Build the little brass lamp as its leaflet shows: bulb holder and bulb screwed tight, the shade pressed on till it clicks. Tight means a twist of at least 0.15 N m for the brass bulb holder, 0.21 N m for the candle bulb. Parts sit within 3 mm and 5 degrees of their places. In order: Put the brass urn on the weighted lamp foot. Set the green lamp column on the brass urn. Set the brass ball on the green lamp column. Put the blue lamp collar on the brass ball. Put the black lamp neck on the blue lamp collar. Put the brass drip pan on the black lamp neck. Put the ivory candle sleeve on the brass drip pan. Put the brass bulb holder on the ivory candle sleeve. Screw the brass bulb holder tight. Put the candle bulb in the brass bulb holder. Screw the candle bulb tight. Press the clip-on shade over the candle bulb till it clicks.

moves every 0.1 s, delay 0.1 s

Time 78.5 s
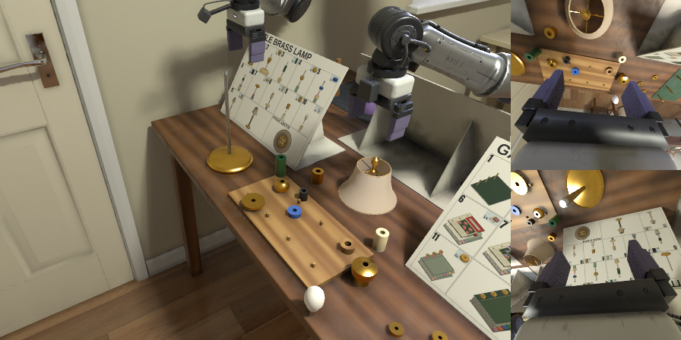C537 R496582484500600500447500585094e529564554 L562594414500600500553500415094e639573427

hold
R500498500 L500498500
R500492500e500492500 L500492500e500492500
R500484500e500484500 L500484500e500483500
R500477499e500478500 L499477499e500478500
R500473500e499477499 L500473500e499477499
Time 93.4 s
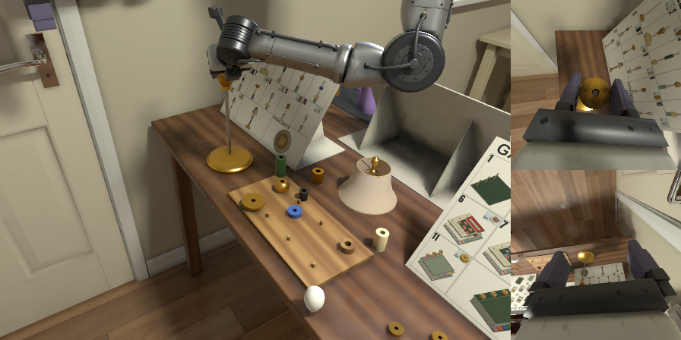C537 R391555454500600500447500585094e440522518 L483589472477561576596500529047e572560414

L500541500508499502500
L500541500507499502500
L500541500
L500542500
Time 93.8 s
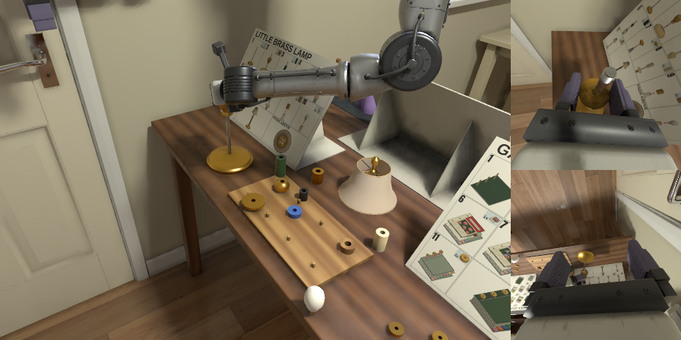C537 R391555454500600500447500585094e440522518 L483607472475549583596500529047e572561418

L500542500
L500542500
L500539500
L500535500
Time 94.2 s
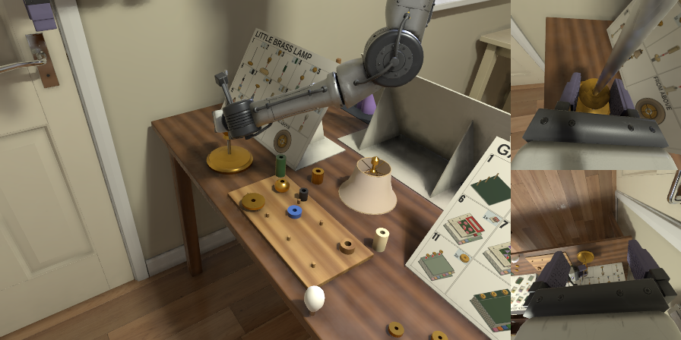C537 R391555454500600500447500585094e440522518 L483624472474548584596500529047e565561424

L500525500
L500515500
L500506500
L500502500
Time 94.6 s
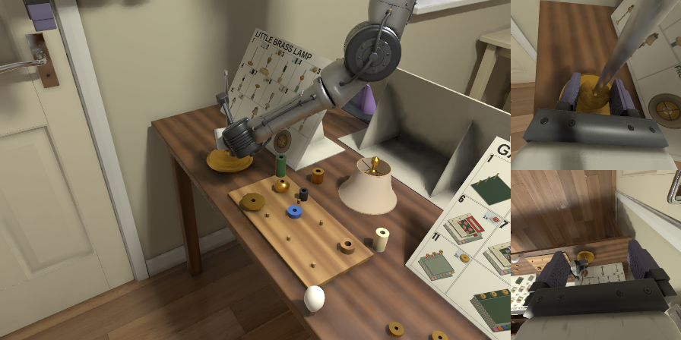C537 R391555454500600500447500585094e440522518 L483636472474548584596500529047e557560429

hold
hold
L500500500500500500515
L500500500500500500513
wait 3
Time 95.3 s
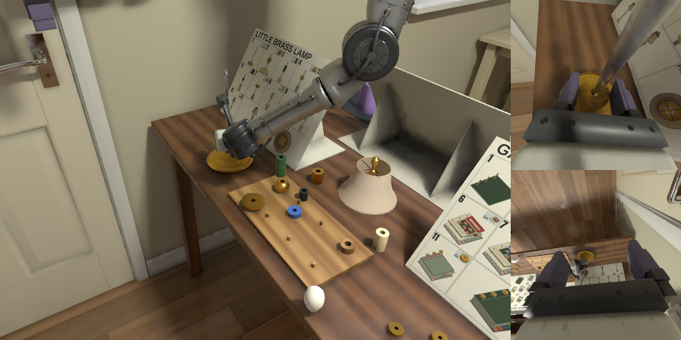C537 R391555454500600500447500585094e440522518 L483636472474549584596500529055e557560429

hold
L502499494
L505496483
L511494472
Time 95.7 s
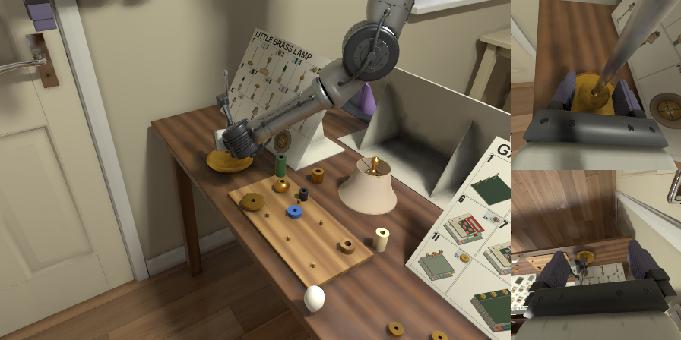C537 R391555454500600500447500585094e440522518 L483636472474549584596500529060e557560428

L516491465499498499500
L523490469497493499500
L532490479494488498500e558501481
L538490489493485497500
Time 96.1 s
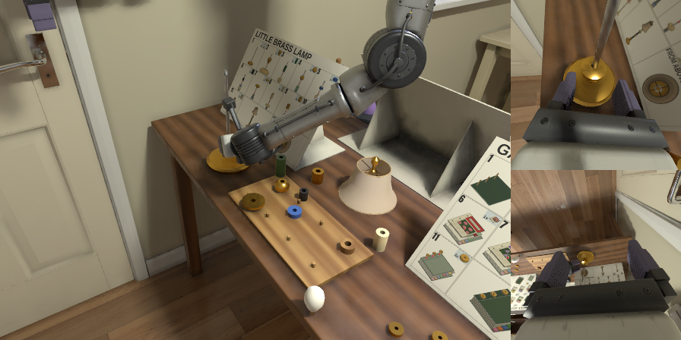C537 R390555454500600500447500585094e440522518 L489632459471551581594500533060e569561420

L539489492493484496500
L537489492494484496500
L537489492494484496500
L534495493494486497500
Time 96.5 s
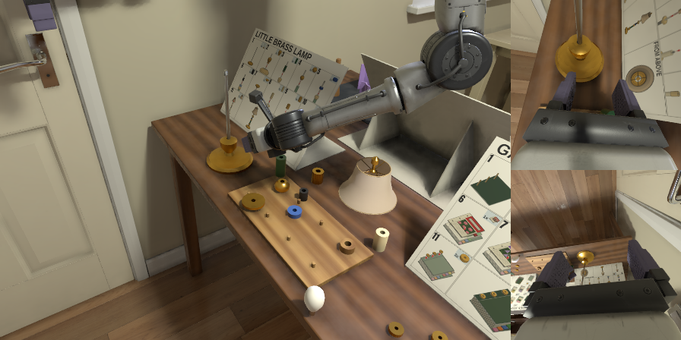C537 R391555454500600500447500585094e440522518 L505628455458560568585499553060e595559416

L526505494495489497500
L515511497497493498500
L506511498
L502508499500499500500
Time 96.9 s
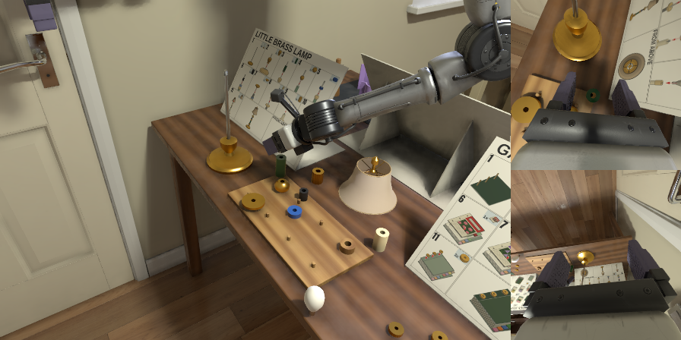C537 R391555454500600500447500585094e440522518 L517629452451567556575500566060e609556419

L500505500
hold
hold
hold
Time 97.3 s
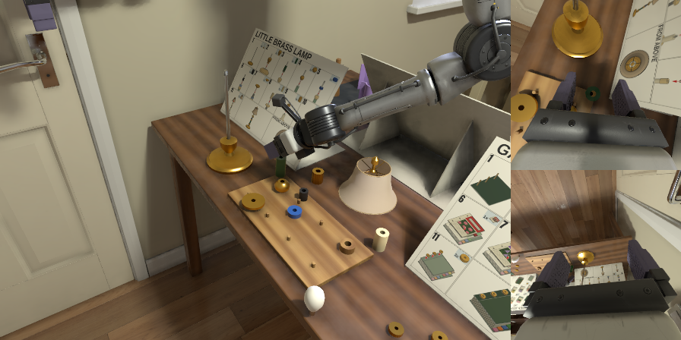C537 R391555454500600500447500585094e440522518 L517631452450567555574500567060e608556419

L500508500500500500477
L500515500
L500521501
L499522500
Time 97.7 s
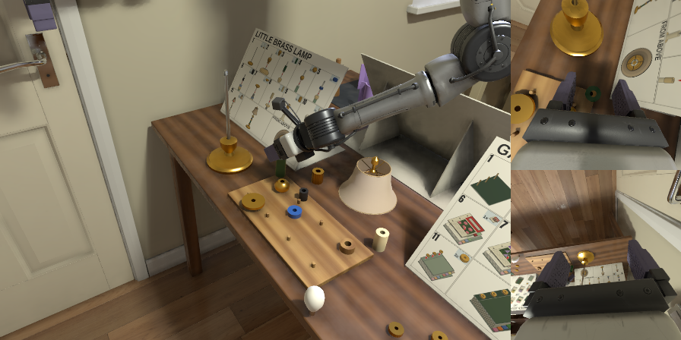C537 R391555454500600500447500585094e440522518 L517634452450567555574500567060e607557420

L500520500
L499515500
L500509500
hold
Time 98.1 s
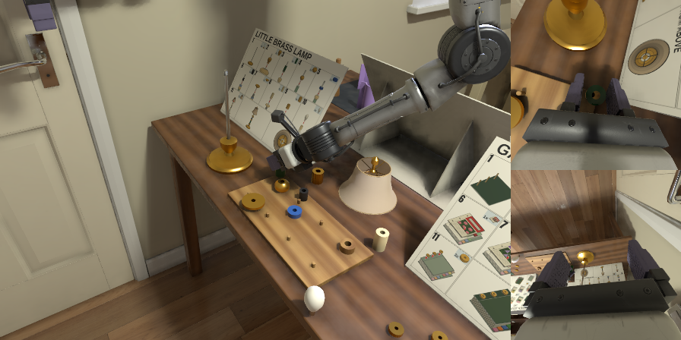C537 R391555454500600500447500585094e440522518 L517642452450567555575500567037e602558422

hold
hold
L501500500500500500484
hold
hold
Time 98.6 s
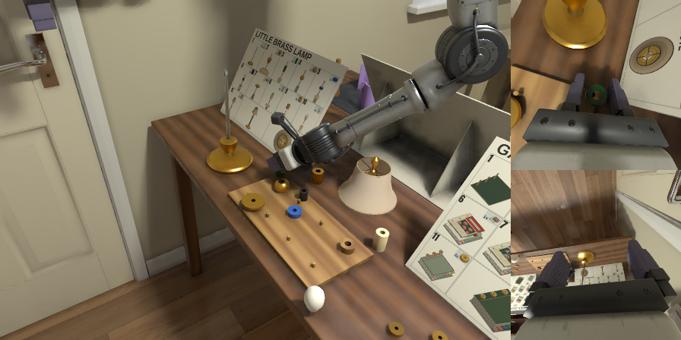C537 R391555454500600500447500585094e440522518 L517643453450567555574500567037e601559422

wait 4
L500500500500500500490
hold
hold
hold
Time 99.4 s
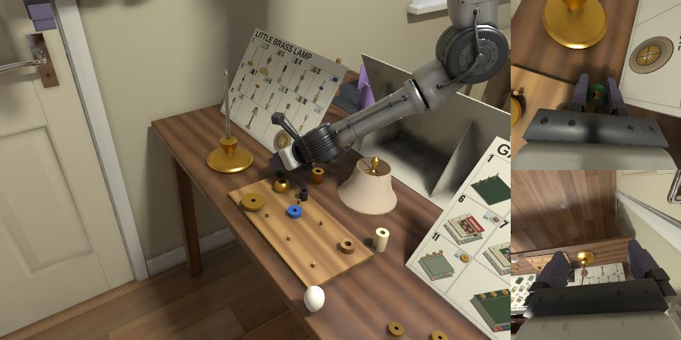C537 R391555454500600500447500585094e440522518 L517643452450567555574500567026e601559422

hold
L500494500
L499482500
L497470501
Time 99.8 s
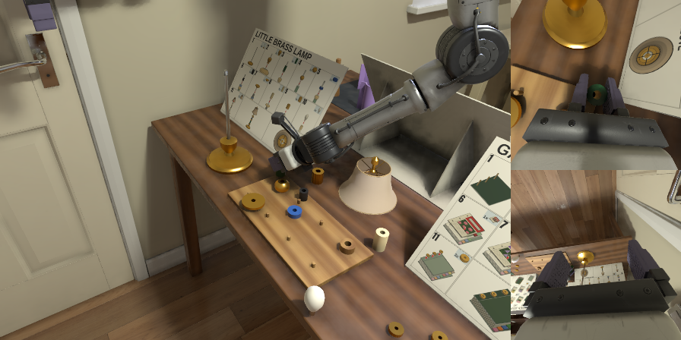C537 R391555454500600500447500585094e440522518 L517642453450567555574500567026e602558422

L494461503500501500500
L489455507500502500500
L485452509500503500500
L482451510501503500500
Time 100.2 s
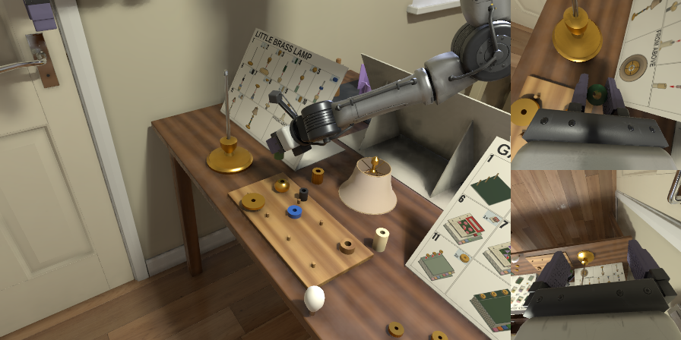C537 R391555454500600500447500585094e440522518 L514627454451567556575500566026e608556420

L481450511501504500500
L482450511500504500500e492502498
L482451511500503500500
L482451510500503500500
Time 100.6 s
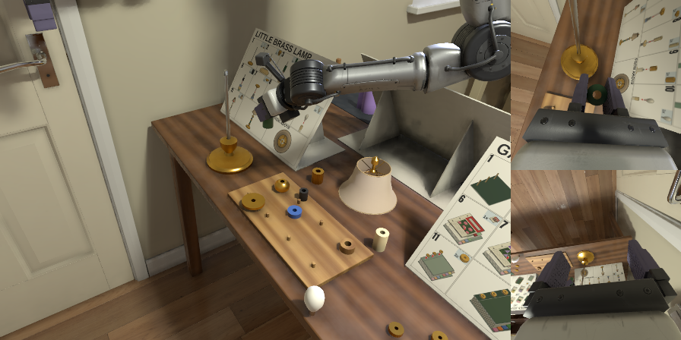C537 R391555454500600500447500585094e440522518 L507606458454567558579500562026e607557420

L482451511501504500500
L482451511501504501500
L482451511500503500500
L479457512500503500500
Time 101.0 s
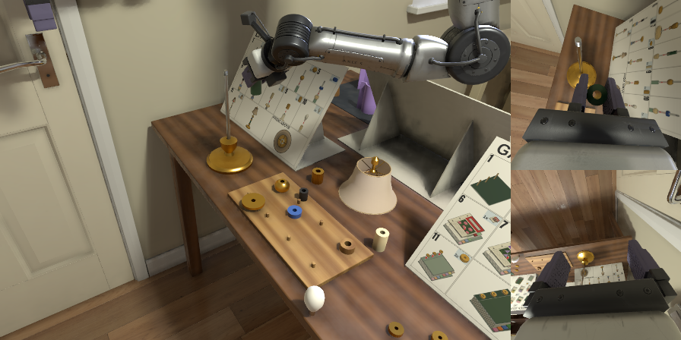C537 R391555454500600500447500585094e440522518 L500586462457567561581500558026e600559421

L475468515500503500500
L473481516500503500500
L474491516500503500500e467504507
L478501513e475503505
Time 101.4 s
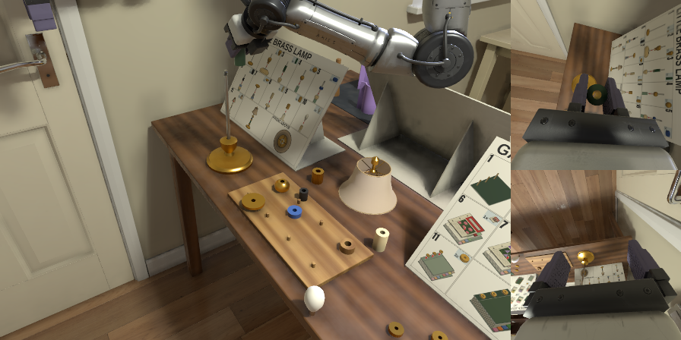C537 R391555454500600500447500585094e440522518 L490572468460567562584500555026e586562424

L483511509
L490514506
L496511502
L500507500
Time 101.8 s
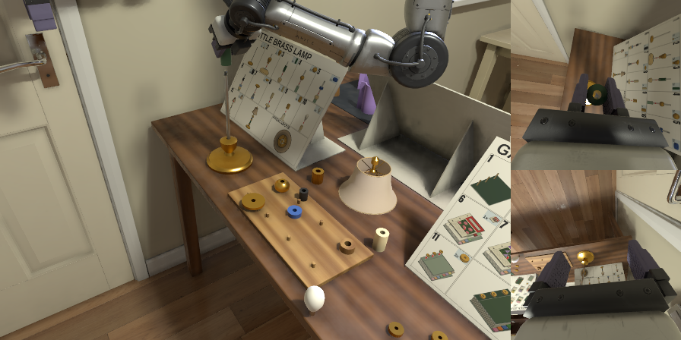C537 R391555454500600500447500585094e440522518 L483575472461567563585500553026e578562426

L501505499500501500500
L500503500
hold
L500500500
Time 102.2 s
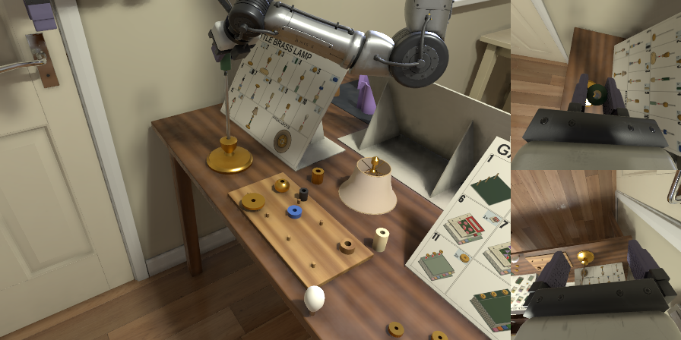C537 R391555454500600500447500585094e440522518 L482577472461567563585500553026e579562426

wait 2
L500501500500500500507
L500502501
L500504501
L500506500
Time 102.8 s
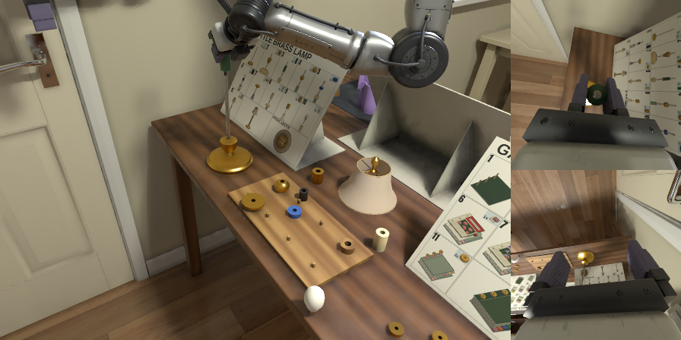C537 R391555454500600500447500585094e440522518 L482578472461567563585500553026e579562426

L500505500
hold
L500500500
hold
hold
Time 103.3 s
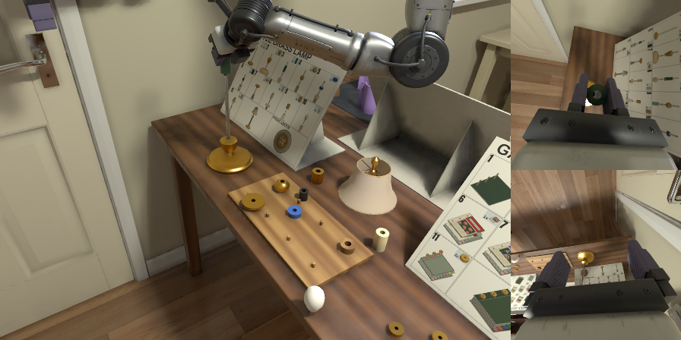C537 R391555454500600500447500585094e440522518 L482579472461567563585500553026e579562426

hold
L500513500502500501500
L500527500504500503500
L500539500507500504500
L500542501509499506500
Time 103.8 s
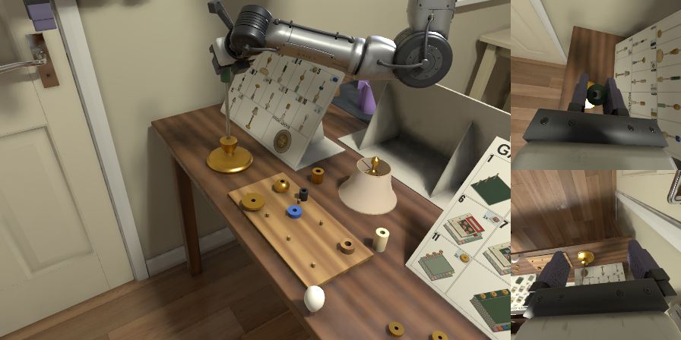C537 R391555454500600500447500585094e439522518 L482587472460564566585500552026e581562426

L499545502511499506500
L500545501511500506500
L499545501507500505500
L500545501
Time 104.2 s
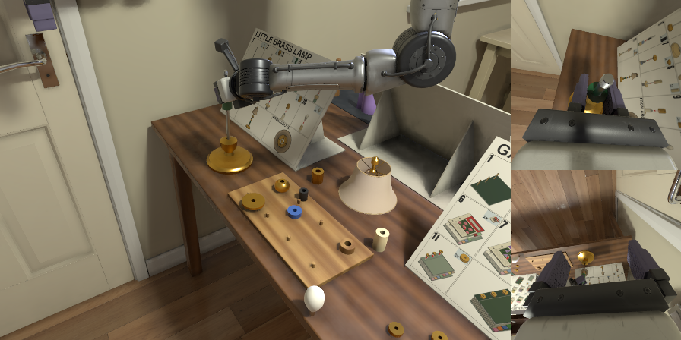C537 R391555454500600500447500585094e440522518 L482605472455550574585500552026e582562427

L500544501501500501500
L500541501
L500530501
L500518501
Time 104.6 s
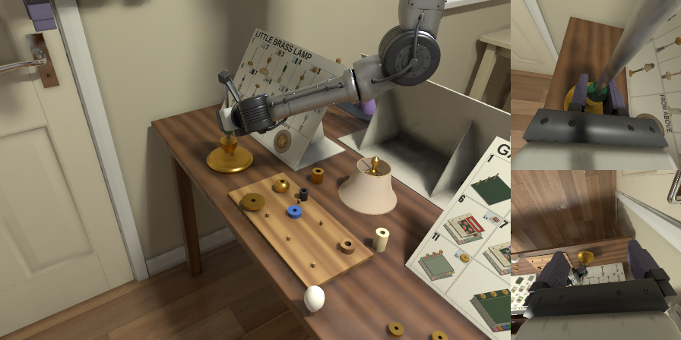C537 R391555454500600500447500585094e440522518 L482623472454548574585500552026e576563430

L500508501
hold
hold
L500500501500500500525
hold
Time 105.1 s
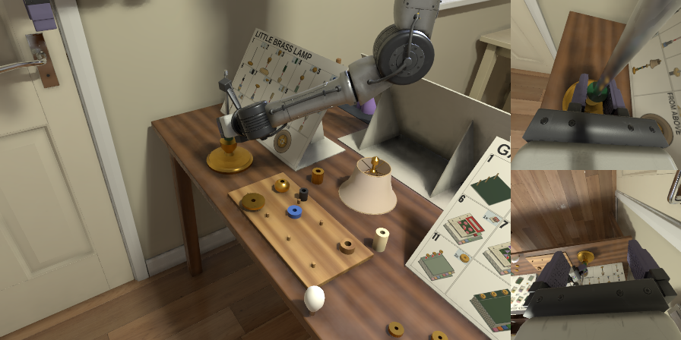C537 R391555454500600500447500585094e440522518 L482626472454549574585500553026e574563431

hold
hold
hold
hold
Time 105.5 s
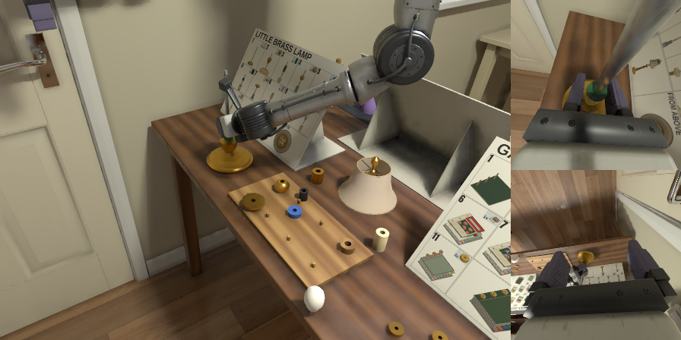C537 R391555454500600500447500585094e440522518 L482626473454549574585500553039e574563431

hold
hold
L501500498
L506498490
L512495480
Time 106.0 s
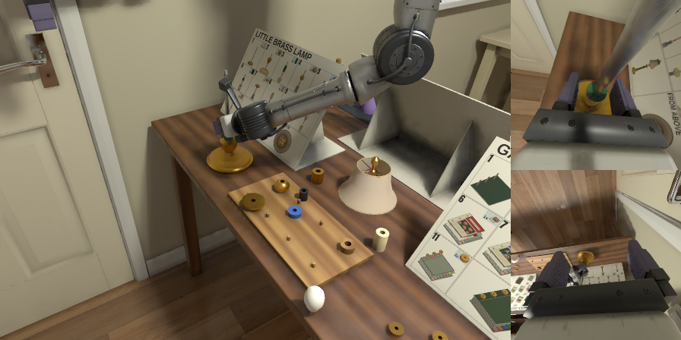C537 R391555454500600500447500585094e440522518 L482626473454549574585500553051e574563431

L519495470
L524496466499501499500
L531501465496503497500
L536506465494506496500e524493470
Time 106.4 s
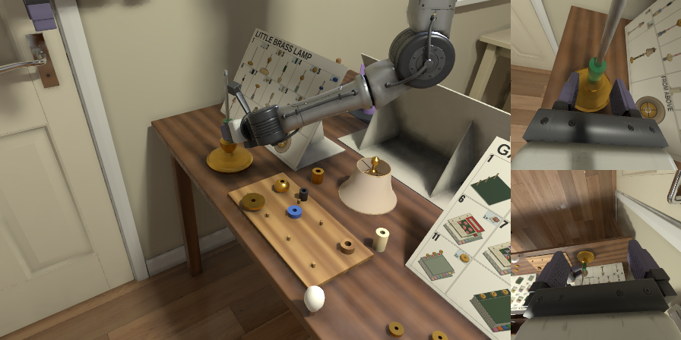C537 R391555454500600500447500585094e440522518 L490624462455549574585500552051e582562424

L539511465493507496500e522491470
L539512465493507496500
L539512466492507496500
L537513468492507497500
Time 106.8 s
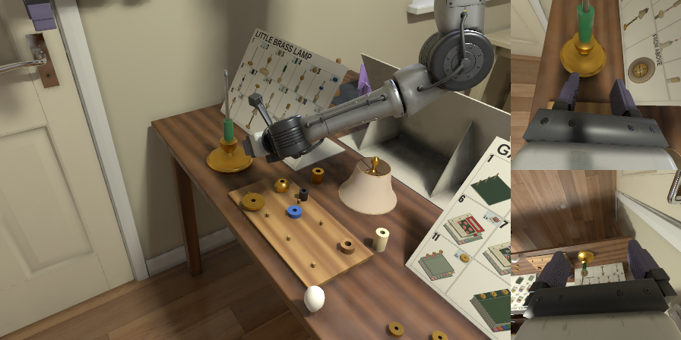C537 R391555454500600500447500585094e440522518 L505628447464559572590500545051e592559413

L528517475494505498500
L518521484496503498500
L508518494
L503512498
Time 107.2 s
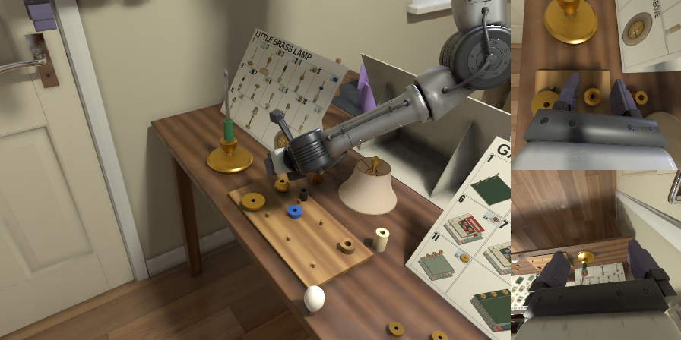C537 R391555454500600500447500585094e440522518 L517635437472566569593500538051e597556407

L500506500
hold
L499501500
hold
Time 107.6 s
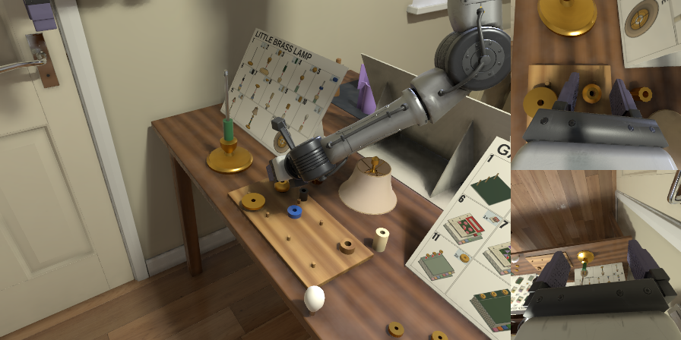C537 R391555454500600500447500585094e440522518 L518638436472567569593500537051e595557408

L500500500
hold
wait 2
L500509500500500500496
L500518500
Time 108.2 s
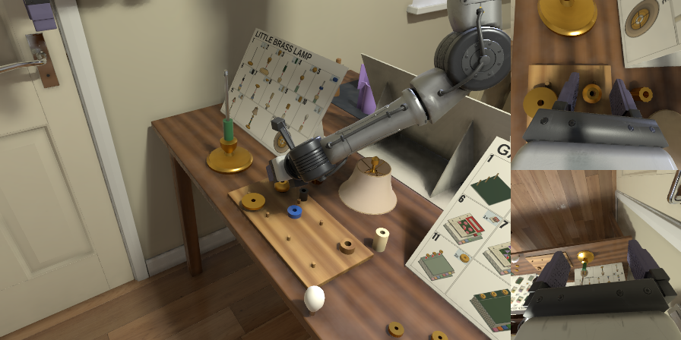C537 R391555454500600500447500585094e440522518 L518638436472567569593500537051e595557408

L499521500
L500518500
L501511500
hold
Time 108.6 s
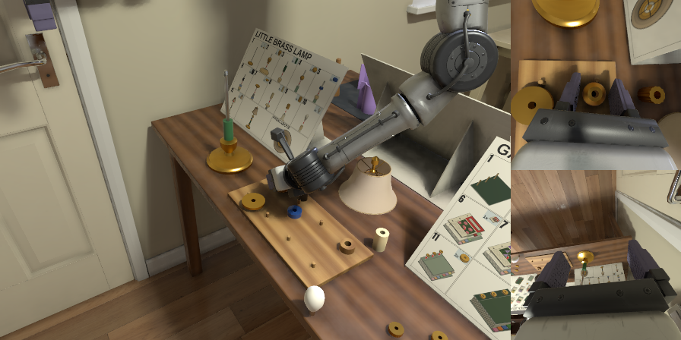C537 R391555454500600500447500585094e440522518 L518646436472567569593500538047e590558411

hold
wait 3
L500500500500500500484
hold
hold
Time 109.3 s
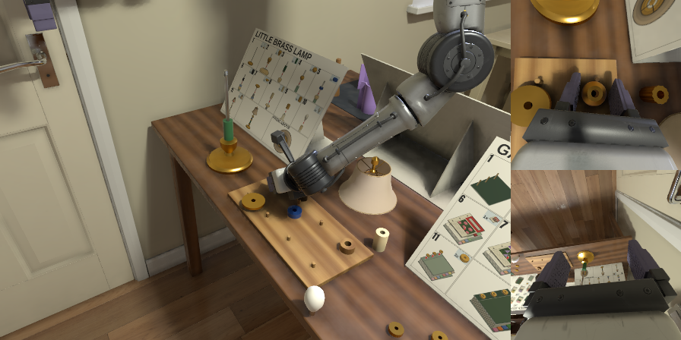C537 R391555454500600500447500585094e440522518 L518647436472567569593500538047e589559411

hold
hold
hold
L499493500
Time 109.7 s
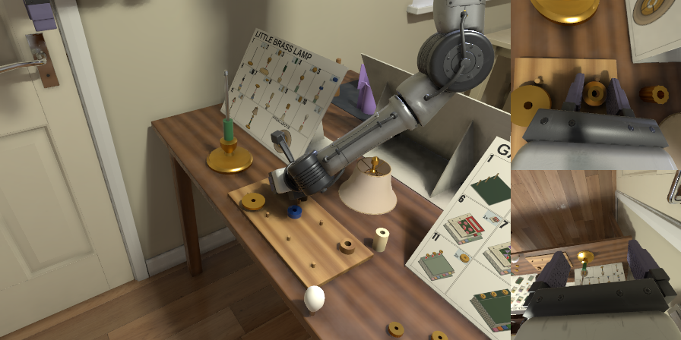C537 R391555454500600500447500585094e440522518 L518647436472567569593500538037e589559411

L499482500500500500490
L498470502
L494461507500501500500
L488456513
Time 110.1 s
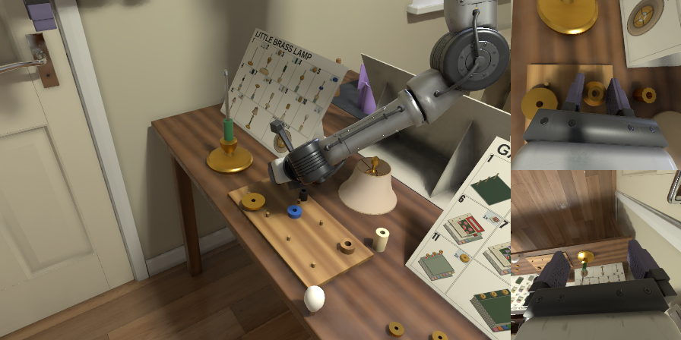C537 R391555454500600500447500585094e440522518 L518638437472567569593500537037e594557409

L483453517501502500500
L482453519501502500500
L481453520
L481453520500501500500
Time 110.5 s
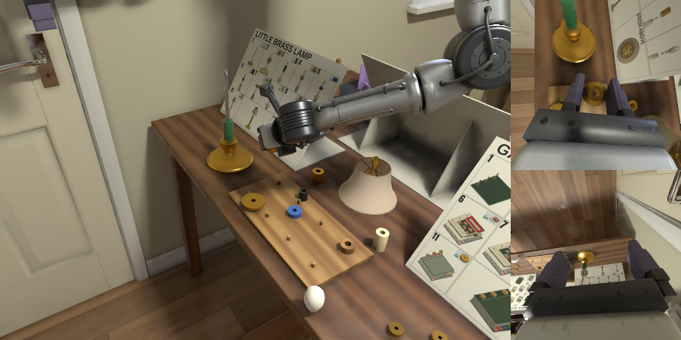C537 R391555454500600500447500585094e440522518 L511618444474567569594500535037e598555405

L481453520500502500500
L481453520
L481454520501502500500
L482454520501502500500e480503499
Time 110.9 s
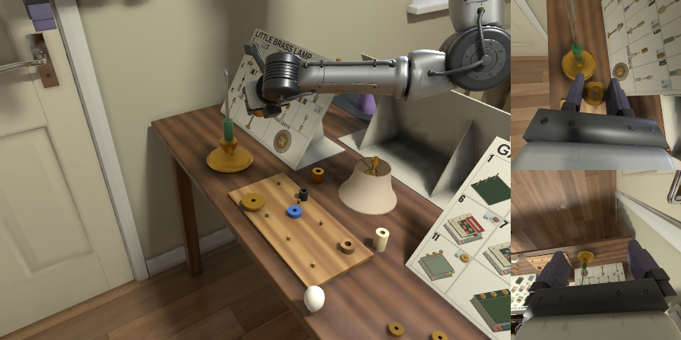C537 R391555454500600500447500585094e440522518 L503599452475567570594500534037e595556405

L481453520
L480458521500502500500
L478467524
L477479524
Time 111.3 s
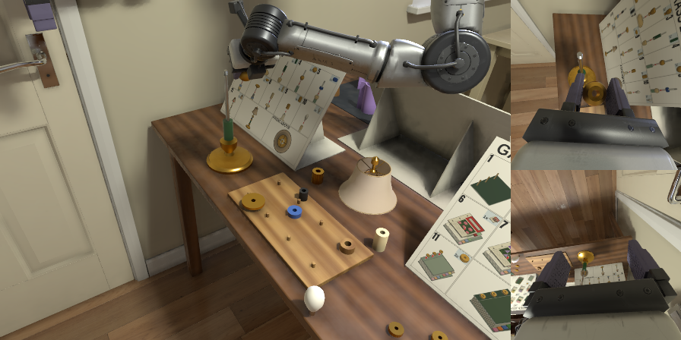C537 R391555454500600500447500585094e440522518 L495581461477567570595500531037e585558406

L478489523501501501500
L480499521
L483505518500501500500
L488508513
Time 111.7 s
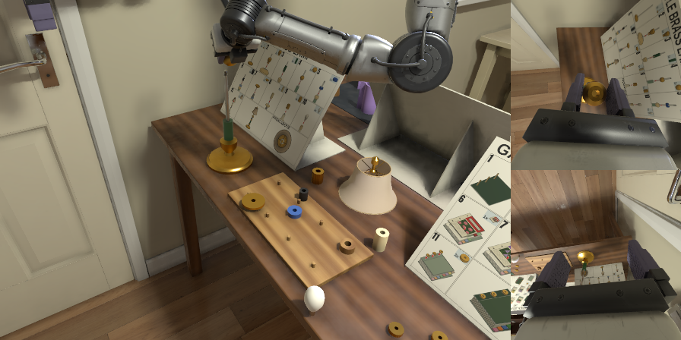C537 R391555454500600500447500585094e440522518 L486577470478567571596500530037e574560412

L494508506
L499507501
L501505500
L500503500
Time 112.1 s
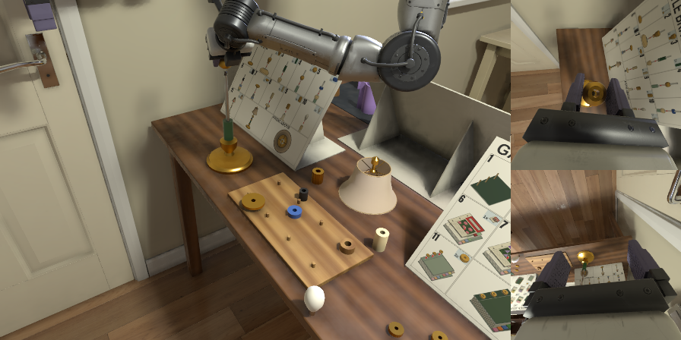C537 R391555454500600500447500585094e440522518 L484580472478567571596500529037e571560415

hold
hold
L500500499
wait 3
L500500500500500500506
L499502500
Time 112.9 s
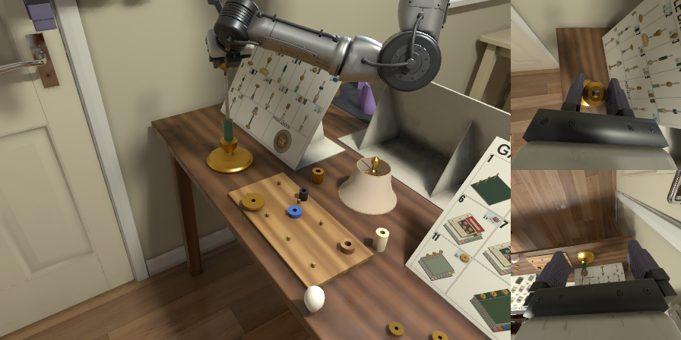C537 R391555454500600500447500585094e440522518 L483581472478567571596500529037e571560415

L499504500
L500506500
hold
hold
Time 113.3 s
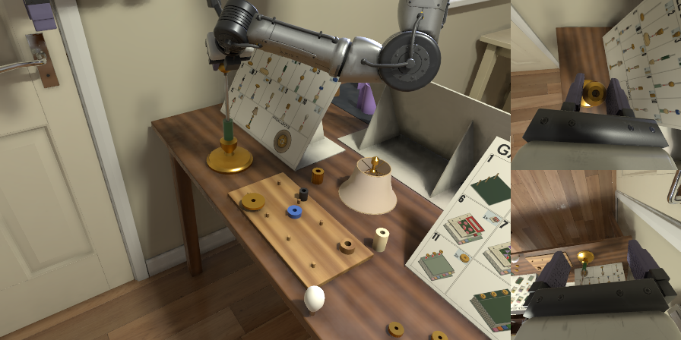C537 R391555454500600500447500585094e440522518 L483583472478567571596500529037e571560415

L500501499
hold
L500502500
L500511500502500501500
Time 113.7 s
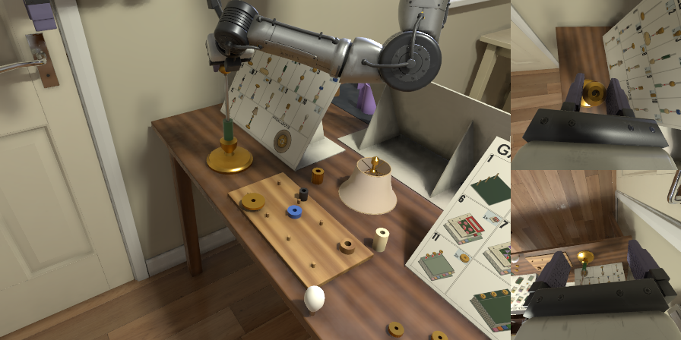C537 R391555454500600500447500585094e440522518 L483583472478567571596500529037e571560415

L500523500504500501500
L500534499508500502500
L500538499511500503500
L501541499512500504500
